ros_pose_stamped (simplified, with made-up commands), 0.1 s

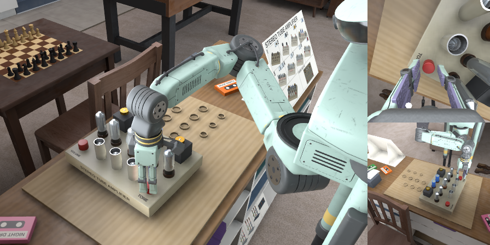R 548 124 109, 0 0 -100, 44 -90 0, 39. Base. Camera 170 595 785, 40 -67 -62, -84 -54 4
pose: {position: {x: 0.5476, y: 0.1237, z: 0.1089}, orientation: {x: -0.974, y: -0.226, z: 0.000, w: 0.000}}
gripper: {position: 0.0390}
base: {forward: 0.0000, left: 0.0000, turn_left: 0.000}

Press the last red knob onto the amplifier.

pose: {position: {x: 0.5476, y: 0.1237, z: 0.1559}, orientation: {x: -0.974, y: -0.226, z: 0.000, w: 0.001}}
base: {forward: -0.0002, left: -0.0001, turn_left: 0.000}
